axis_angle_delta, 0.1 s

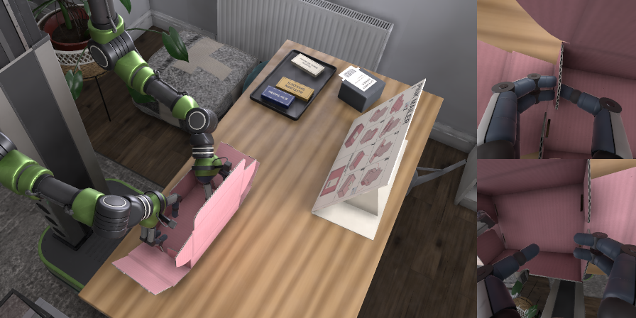R 448 -71 880, 19 23 -96, -2 -97 -24, 47, tips 0 -33 129, 12 32 131, -12 31 130. L 515 113 837, 56 -2 -83, 2 -100 4, 0, tips 0 7 129, 12 -7 129, -12 -8 130. Base. Camera 850 -451 1900, -28 53 -80, 86 51 3

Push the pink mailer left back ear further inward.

right position: 1.9 0.0 -1.6; rotation: 0.87 -0.22 -0.44 0.2; gripper: 4.7; thumb: 0.0 0.0 0.0; index: 0.0 0.0 0.0; middle: 0.0 0.1 0.1
left position: -0.1 0.0 -0.3; rotation: -0.72 0.69 -0.08 0.5; thumb: 0.0 -1.4 -1.0; index: 0.0 1.0 -0.4; middle: 0.0 1.6 -1.3
base: 0.0 0.0 0.0
